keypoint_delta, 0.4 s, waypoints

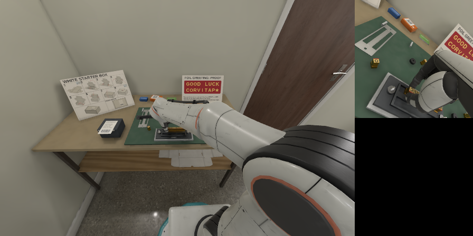R -66 528 533, 5 100 6, 2 -6 100, 2, tips 22 50 176, 23 84 178, 10 63 90, -14 60 80, -31 60 72. Base. Head -3 40. Camera 590, 0 64 77, 100 0 0

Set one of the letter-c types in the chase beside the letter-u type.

R500500500500501493500500507t500494500i499505500m500498508r500499505l500497505 B500500500
